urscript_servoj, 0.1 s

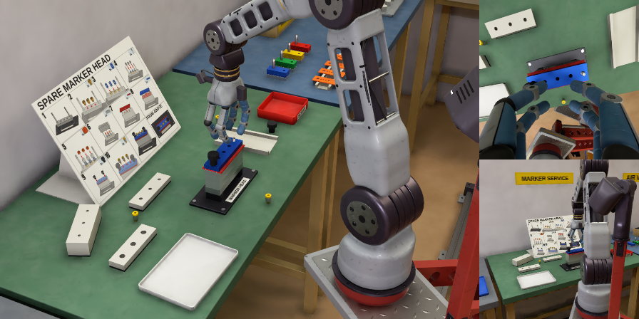R joints 71 13 113 0 55 80, 444 -433 175, 0 1 -100, -88 -48 -1, 34, tips 19 -25 146, 18 25 146, -18 24 146, -18 -24 146. Torso joints 378. Base. Camera 1003 909 1078, -33 -76 -56, -91 41 0
servoj([1.2396, 0.2209, 1.9722, 0.0044, 0.9583, 1.3968])
rq_move(185)
set_thumb([0.019, -0.025, 0.146])
set_index([0.018, 0.025, 0.146])
set_middle([-0.018, 0.024, 0.146])
set_ring([-0.018, -0.024, 0.146])
set_torso([0.378])
set_base([0.000, 0.000, 0.0000])

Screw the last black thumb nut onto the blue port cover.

servoj([1.3604, 0.3046, 1.9054, -0.0017, 0.9421, 0.9221])
set_index([0.018, 0.025, 0.147])
set_middle([-0.018, 0.025, 0.147])
set_ring([-0.018, -0.025, 0.146])
set_base([0.000, 0.000, 0.0003])
